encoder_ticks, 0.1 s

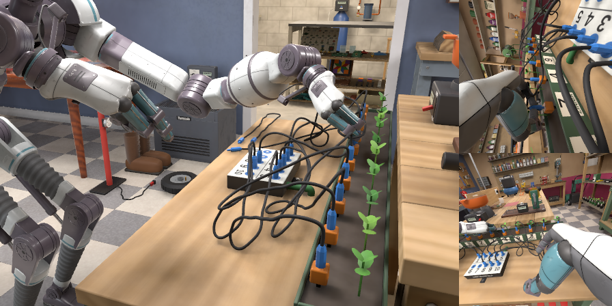R joints 61 65 -9 124 68 -65 67, 702 -296 196, 17 62 -76, 97 -25 1, 50, tips 21 9 154, 21 106 155, 9 55 93. L joints 92 17 -34 74 53 -51 -67, 1044 46 111, 76 3 -64, -16 98 -14, 0, tips 23 -44 132, 28 -70 134, 9 -54 88. Torso joints 284. Base. Camera 1084 -857 409, -35 86 -37, 93 37 0
2737,2784,1949,3458,2823,1305,2809,50,21,9,154,21,106,155,9,55,93,3089,2245,1657,2894,2648,1468,1282,0,23,-44,132,28,-70,134,9,-54,88,284,0,0,2048

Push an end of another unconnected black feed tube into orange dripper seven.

2737,2784,1949,3458,2823,1305,2809,50,22,9,153,21,106,155,9,55,92,3085,2245,1659,2899,2648,1472,1283,0,28,-72,116,33,-45,117,9,-54,84,284,0,0,2048
